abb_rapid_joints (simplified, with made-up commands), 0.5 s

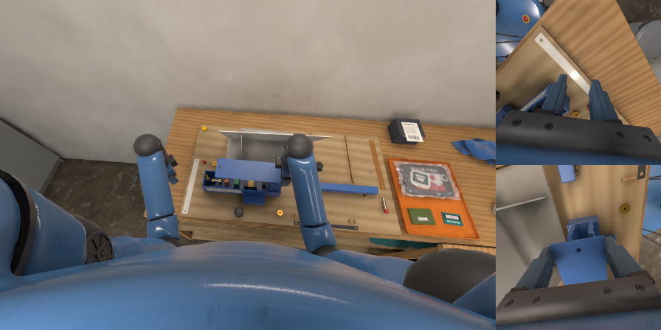R joints -18 3 114 -1 -110 -72, 445 -103 996, 12 2 -99, -99 1 -12, 80. L joints 20 0 110 0 -110 -71, 407 335 957, 0 0 -100, 77 63 0, 36. Torso joints 805. Base. Camera 94 6 1712, 46 4 -89, 9 -100 0
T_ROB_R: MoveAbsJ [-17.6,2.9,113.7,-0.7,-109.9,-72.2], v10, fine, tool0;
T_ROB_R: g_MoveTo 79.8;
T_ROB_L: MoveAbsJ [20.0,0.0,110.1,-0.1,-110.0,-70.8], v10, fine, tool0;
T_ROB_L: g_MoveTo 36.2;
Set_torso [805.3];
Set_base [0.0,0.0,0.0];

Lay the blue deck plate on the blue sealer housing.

T_ROB_R: MoveAbsJ [-25.8,8.1,98.6,0.4,-104.9,-64.1], v200, fine, tool0;
T_ROB_R: g_MoveTo 69.8;
T_ROB_L: MoveAbsJ [19.9,-0.1,110.2,-0.1,-110.0,-70.7], v10, fine, tool0;
Set_base [0.1,0.2,0.0];
